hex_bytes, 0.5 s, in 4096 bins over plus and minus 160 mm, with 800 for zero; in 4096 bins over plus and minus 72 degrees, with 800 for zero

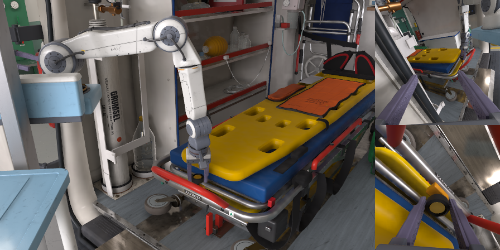R 23 642 1026, -2 96 27, -100 0 -6, 45. L -621 271 1310, 97 24 -8, -14 21 -97, 80. Camera 985, -1 39 92, 100 2 0

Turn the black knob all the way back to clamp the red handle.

7FF8008007FB8027FF3FF8008007FF800800800000
